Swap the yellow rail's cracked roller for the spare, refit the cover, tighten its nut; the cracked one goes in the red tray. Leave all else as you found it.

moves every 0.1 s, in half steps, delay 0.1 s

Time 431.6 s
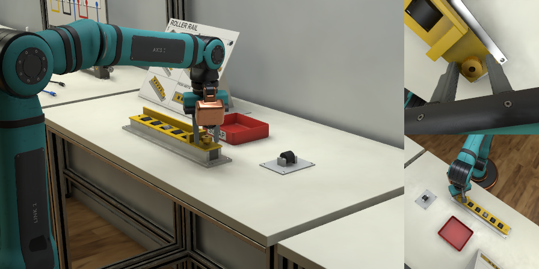C518 R502637663500600500599500512040

hold
hold
R498498498502500500460
hold
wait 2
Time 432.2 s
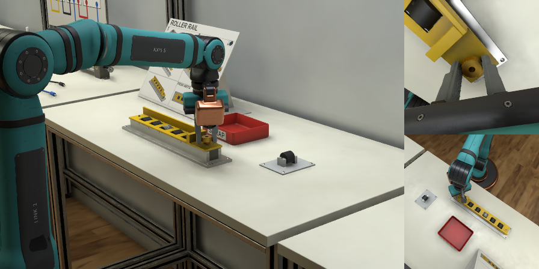C518 R502637663500600500599500512027

R498496498500474500500
R498496498500430500500
R498496498500388500500
R496496499500364500500
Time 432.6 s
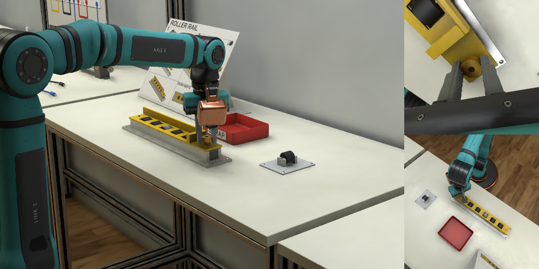C518 R502637663500600500597500524026

R496496498500354500500
R497496498500352500500
R496496498500350500500
R496494498500350500500
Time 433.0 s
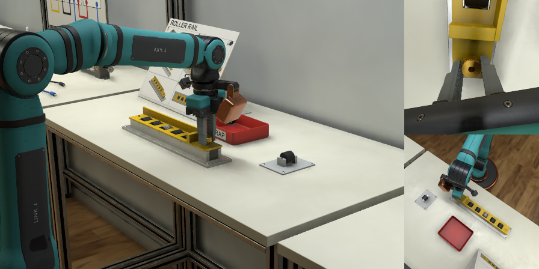C518 R502637663500600500561500580026

R497494497500350500500
R496494497500352500500
R496494498500352500500
R497494497500350500500
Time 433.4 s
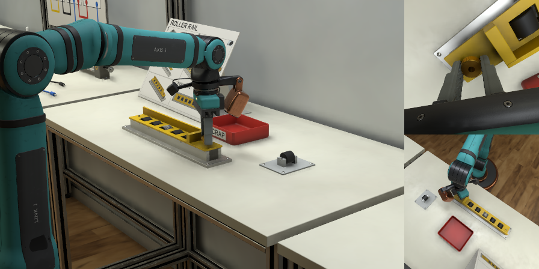C518 R502637664500600500471500596026

R496494498500350500500
R497494497500350500500
R498494497500352500500
R496492497500352500500
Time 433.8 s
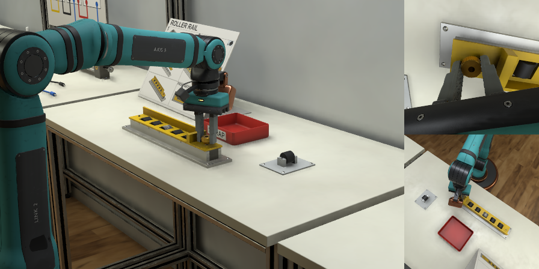C518 R502637664500600500410500543026

R497492497500350500500
R498492496500350500500
R497492495500350500500
R497492497500350500500
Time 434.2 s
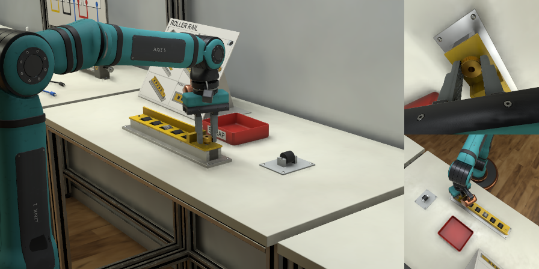C518 R502636664500600500408500462026

R498492496500350500500
R497492497500352500500
R498492497500352500500
R499492496500352500500
